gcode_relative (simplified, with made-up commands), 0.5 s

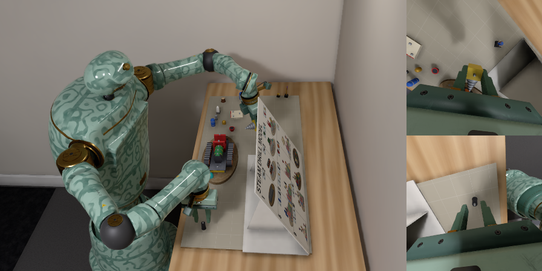R 467 -180 65, 0 -1 -100, -98 -18 0, 29. L 552 280 119, 13 11 -98, 63 -78 0, 30. Base. Camera 835 -980 1152, -29 71 -64, 95 30 -10

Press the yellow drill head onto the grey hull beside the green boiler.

T1 G91 G1 X0.0 Y0.0 Z0.0 A0.0 B0.0 C0.0 S30.0
T2 G91 G1 X-46.5 Y-62.4 Z26.5 A0.0 B-0.3 C19.5 S0.2
